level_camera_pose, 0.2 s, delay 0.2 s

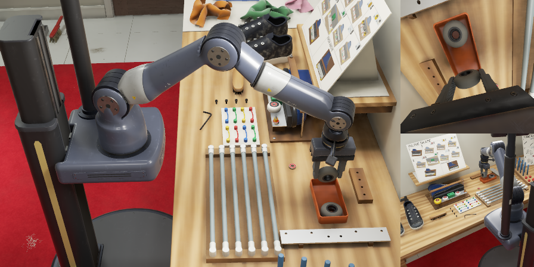R 316 1070 1122, -2 100 8, -100 -1 -2, 56. Base. Camera 1144, -2 63 78, 100 4 0
R579768530498600508400499498056 B500500500

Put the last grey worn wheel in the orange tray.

R579771530498594533400499496053
